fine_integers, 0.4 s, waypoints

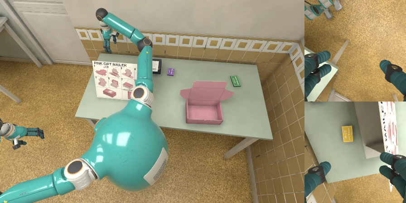R 480 -469 345, -1 -1 -100, -27 96 -1, 77, tips 0 -48 145, 12 46 147, -12 46 147. L 395 264 324, 0 -9 -100, 53 85 -8, 77, tips 0 48 146, 12 -46 147, -12 -46 147. Base. Camera -303 134 1174, 31 -40 -86, -83 -56 -3
48023,-46917,34518,4292,-31050,168,7678,0,-4755,14533,1152,4630,14713,-1151,4636,14677,39548,26403,32423,8548,29976,-1436,7679,0,4768,14580,1151,-4631,14671,-1151,-4610,14652,0,0,0

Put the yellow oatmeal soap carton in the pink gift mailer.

47884,-47037,34546,4295,-31085,144,7738,0,-4797,14565,1151,4666,14713,-1151,4673,14677,39416,26296,32514,8546,29971,-1399,7658,0,4746,14581,1151,-4667,14671,-1151,-4629,14652,654,364,143
